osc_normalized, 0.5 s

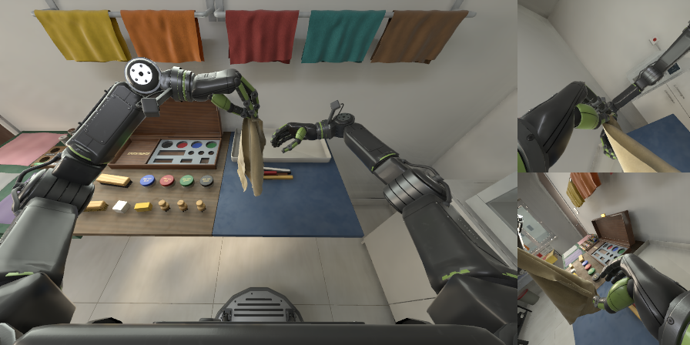R 573 -72 1012, -57 73 -37, 79 61 1, 40, tips 15 19 125, 21 74 125, 4 75 125, -12 75 122, -28 77 109. L 479 17 1186, 6 -66 -75, -6 74 -66, 0, tips 12 -42 124, 21 -50 126, 3 -51 126, -13 -47 122, -27 -49 110. Base. Head 0 49. Camera 103 0 1404, 66 0 -75, 0 -100 0

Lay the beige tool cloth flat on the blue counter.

[-0.101, 0.153, -0.059, 0.000, 0.000, 0.000, 0.32, 0.000, 0.024, -0.003, 0.000, -0.020, -0.001, 0.000, -0.016, 0.001, 0.000, -0.013, 0.000, 0.000, -0.012, 0.000, 0.000, 0.000, 0.000, 0.000, 0.000, 0.000, 0.99, 0.000, 0.000, 0.000, 0.000, 0.000, 0.000, 0.000, 0.000, 0.000, 0.000, 0.000, 0.000, 0.000, 0.000, 0.000, 0.000, 0.000, 0.000, 0.000, 0.000]
